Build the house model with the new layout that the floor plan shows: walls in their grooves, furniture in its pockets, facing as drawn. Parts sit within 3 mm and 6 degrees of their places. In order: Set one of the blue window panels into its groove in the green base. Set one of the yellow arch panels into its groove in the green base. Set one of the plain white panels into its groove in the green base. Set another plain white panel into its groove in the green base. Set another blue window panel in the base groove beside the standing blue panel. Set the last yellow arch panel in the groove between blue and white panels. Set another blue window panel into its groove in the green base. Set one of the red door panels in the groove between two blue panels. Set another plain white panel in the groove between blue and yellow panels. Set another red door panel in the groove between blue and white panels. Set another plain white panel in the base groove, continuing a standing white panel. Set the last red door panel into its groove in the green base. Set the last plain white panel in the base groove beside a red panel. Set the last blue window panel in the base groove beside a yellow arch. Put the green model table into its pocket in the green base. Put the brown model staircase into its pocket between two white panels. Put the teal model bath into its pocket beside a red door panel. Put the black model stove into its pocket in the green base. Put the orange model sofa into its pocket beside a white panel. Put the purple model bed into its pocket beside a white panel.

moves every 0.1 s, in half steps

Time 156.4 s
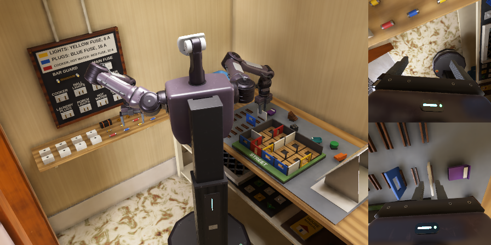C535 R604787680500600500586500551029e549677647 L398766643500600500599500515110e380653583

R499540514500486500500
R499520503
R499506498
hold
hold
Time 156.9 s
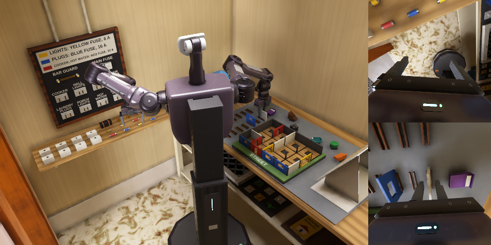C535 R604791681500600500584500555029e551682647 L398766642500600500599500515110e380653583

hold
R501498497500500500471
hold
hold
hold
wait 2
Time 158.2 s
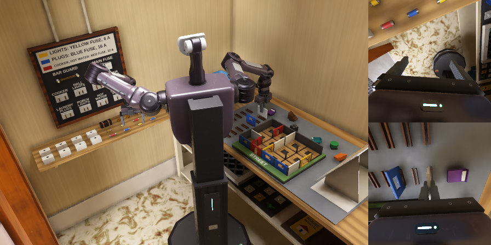C535 R604782679500600500584500555005e547676646 L398766643500600500599500515110e380653583

R496418442e468444489
R495432424
R495452415
R496474412497500499500
R496490410494500497500
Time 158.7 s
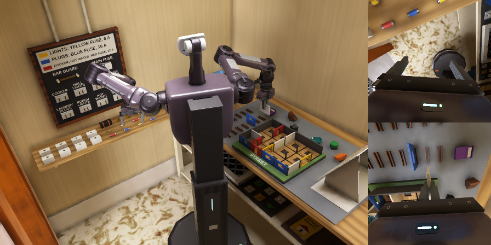C535 R603766659501600500584500555005e537666643 L398766642500600500599500515110e380653583

R495498411494500497500
R496500412494500497500
R497500414494500497500e484500496
R497498419495500496500e488502495
R496498438496500498500
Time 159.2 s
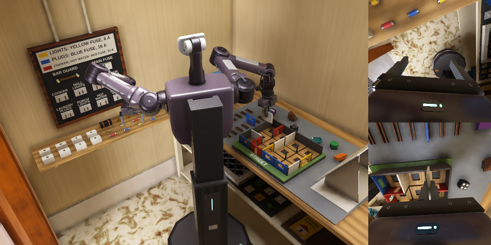C535 R601766636504600494584499555005e531667642 L398766642500600500599500515110e380653583

R497500458495500499500
R499504478495500499500
R502510492
R502514496
R502514499
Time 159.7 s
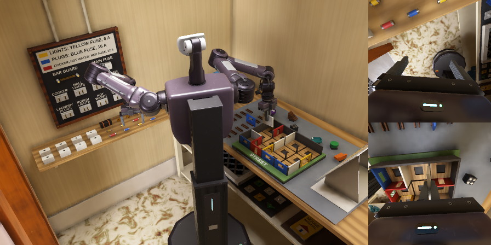C535 R601768630505599491583500555005e530670642 L398766643500600500599500515110e380653583

R502508499
R502504499
hold
hold
hold
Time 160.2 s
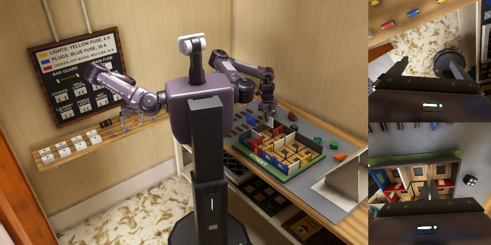C535 R601769630505599491583500555005e530670642 L398766642500600500599500515110e380653583

R501510497
R500518500
R499512503
R498508504
R502526499509500504500
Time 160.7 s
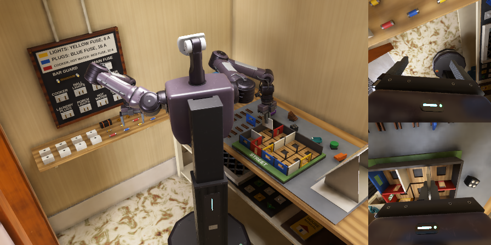C535 R601773630506600492584500555005e530672642 L398766642500600500599500515110e380653583

R504548495517500509500
R505562497512500509500
R504560500506500506500
R502536499
R501512497502500499500
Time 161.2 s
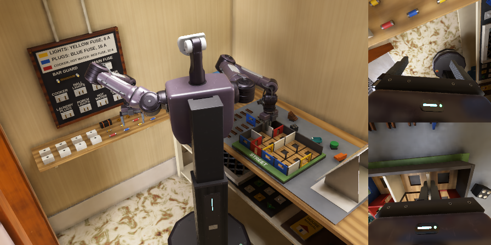C535 R601785630500600500584500555005e540680646 L398766643500600500599500515110e380653583

R498504497
R497504495
R494504494
R494500494
R494498494
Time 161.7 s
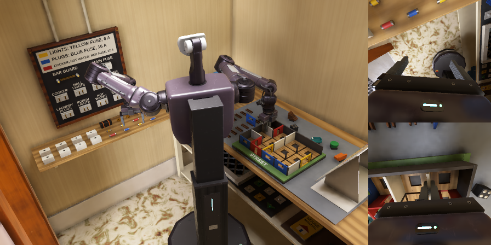C535 R601786630501600501584499555005e538680645 L398766643500600500599500515110e380653583

R494500494
R498506497
R502512499
R502510499
hold
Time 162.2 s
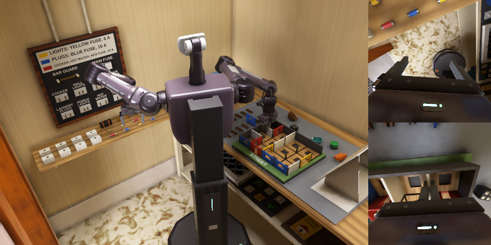C535 R601788630500600500584500555005e540682646 L398766642500600500599500515110e380653583

hold
R501500497500500500524
hold
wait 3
R502500499
hold
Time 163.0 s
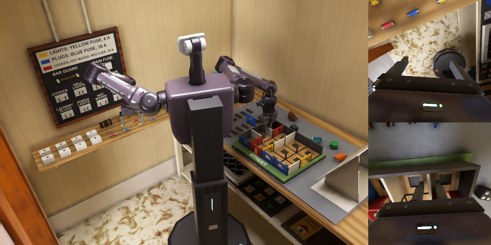C535 R601788630500600500584500555029e539682646 L398766642500600500599500515110e380653583

hold
R500494500
R498482501e499484498
R493462516e485466495
R484438537
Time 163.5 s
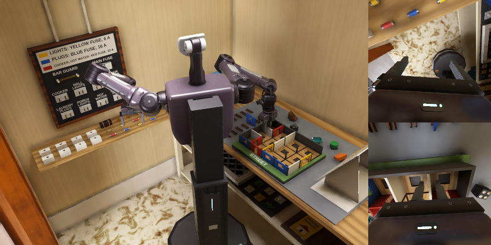C535 R600784631500600500584500555029e538678645 L398766643500600500599500515110e380653583

R473436557
R464456574
R460480586
R459502589
R460524586
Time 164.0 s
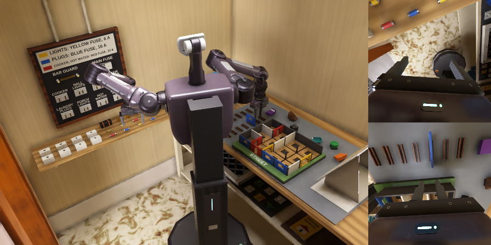C535 R590775653500600500584500555029e526670640 L398766643500600500599500515110e380653583

R464546578e499516503
R473560562e509528508
R484564537e510540510
R491552517e511530507
R499530505e507516505
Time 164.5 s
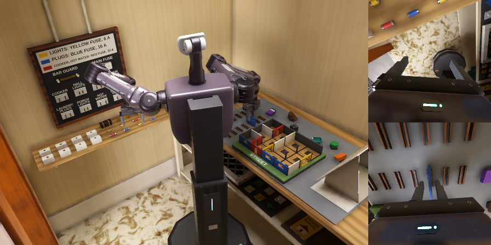C535 R583789667500600499584500555029e528677642 L398766643500600500599500515110e380653583

R502512499e504510502
Re505506501
hold
hold
hold
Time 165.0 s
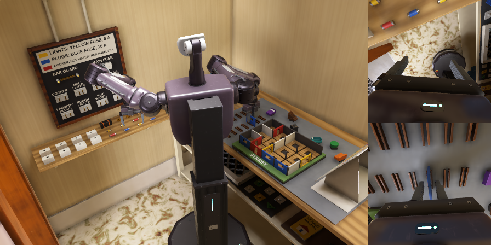C535 R583791667500600500584500555029e528678642 L398766642500600500599500515110e380653583

hold
hold
R502500499
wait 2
R502500496500500500471
hold
R502498499
hold
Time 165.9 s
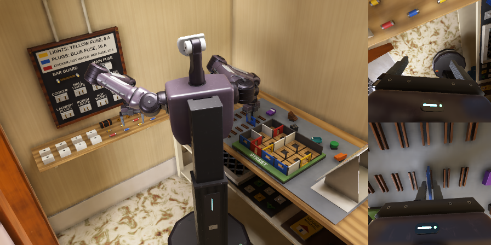C535 R583791667500600500584500555008e528678642 L398766642500600500599500515110e380653583

hold
hold
hold
R502494496
R503484494
R509462488501506502500
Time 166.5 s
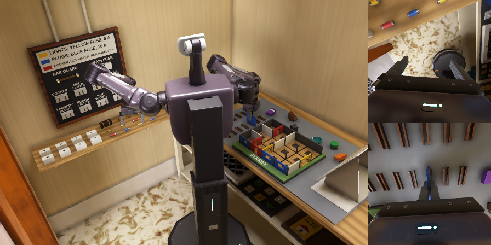C535 R583789667500600500584500554005e528677642 L398766643500600500599500515110e380653583

R518442476500512500500
R528430461500516500500
R537426448500522500500
R542432441498526501500
R545444437498528501500
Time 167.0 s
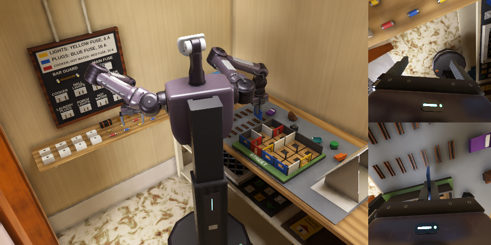C535 R592770654500600500593500537005e528666640 L398766642500600500599500515110e380653583

R546464436500528500500
R546484439500528500500e537484508
R546494439498528501500
R547498438500528500500
R545502437500528500500
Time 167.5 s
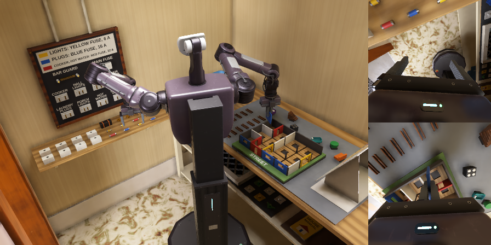C535 R605766637500600500600500510005e539663643 L398766643500600500599500515110e380653583

R545500437500528500500
R545498437500528500500
R545500437500528500500
R545500437499528498500
R545500437499528498500
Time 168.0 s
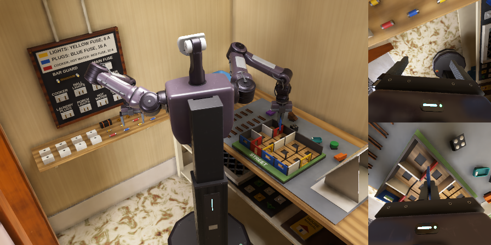C535 R617766620500600500598500482005e555664645 L398766642500600500599500515110e380653583

R545498437500528500500
R545498437500528500500
R543500438500526500500
R543500438500528500500
R543498438500528500500
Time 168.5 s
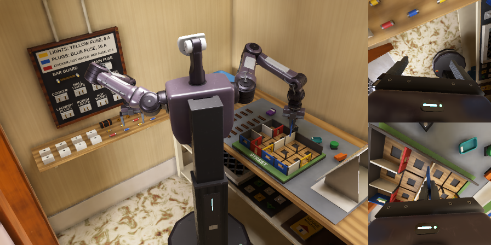C535 R630766604500600500590500456005e574665642 L398766642500600500599500515110e380653583

R545498437500528500500e567498475
R545500437500528500500
R545498437497528499500
R543498438497528502500
R544498440497528502500
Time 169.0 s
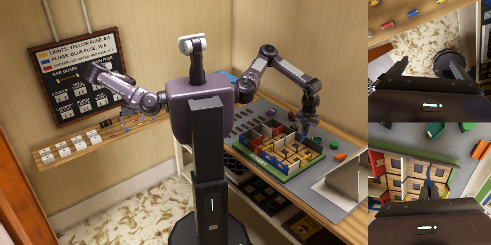C535 R642766587498600498575500434005e593666634 L398766643500600500599500515110e380653583

R544498440497526502500
R543496438495526503500
R537496444496526505500
R533498453496522505500
R524500465498514504500
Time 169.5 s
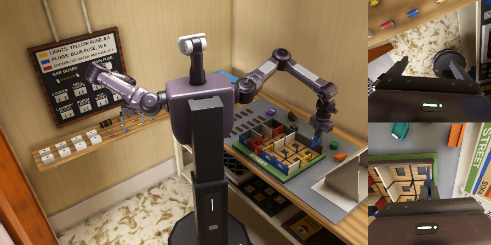C535 R653766572493600495558500418005e608668623 L398766642500600500599500515110e380653584

R513500479498508504500
R506504490
R501508497498502501500
R499510498
R499510498
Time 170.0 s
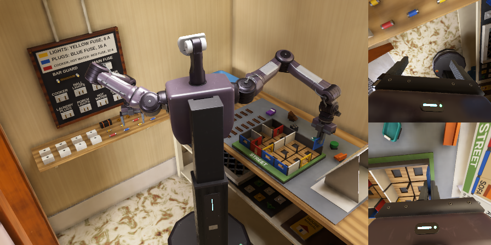C535 R655768571492599494555500417005e611669620 L398766643500600500599500515110e380653584

R499508498
hold
R498500497
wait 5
R496496498
hold
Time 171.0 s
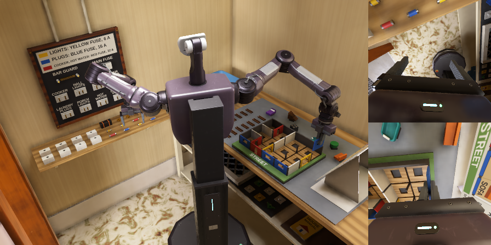C535 R654769570492599494555500417005e611670619 L398766643500600500599500515110e380653584

hold
hold
R499510498
R500518500
R503512501
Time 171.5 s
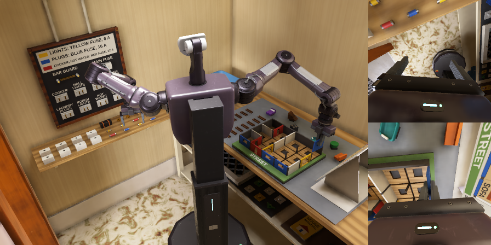C535 R654772571492599494555500417005e611670619 L398766642500600500599500515110e380653584

R504506502502500499500
R499524498507500492500
R495548496510500485500
R497560495509500488500
R498560497505500493500
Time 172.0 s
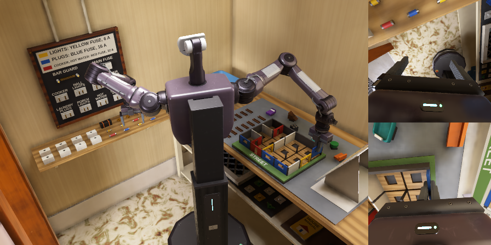C535 R654783570499600500555500417005e613672617 L398766643500600500599500515110e380653584

R501538497
R499512498
R497498499
R497498502
R495498503
